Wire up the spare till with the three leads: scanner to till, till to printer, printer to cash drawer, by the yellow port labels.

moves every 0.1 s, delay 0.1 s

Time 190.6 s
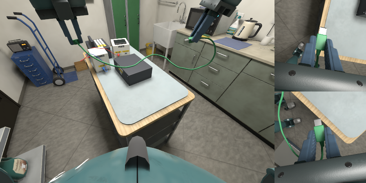C546 R549535341474596501502500600017e607516291 L450537341487596523586500551017e398504285 E500545

R501510495
R500508500 L500500500
hold
hold
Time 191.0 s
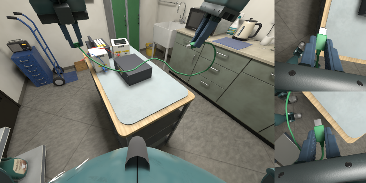C546 R549538340474597500500500600017e608518291 L450538341487597522586500551017e398505285 E500545

L500500500
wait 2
B500502499
B499507498
B499513496
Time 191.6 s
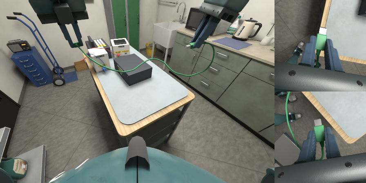C546 R549538340474597500500500600017e608518291 L450538341487597522586500551017e398505285 E500545

B498519494
B498523492
B497527490
B497531489
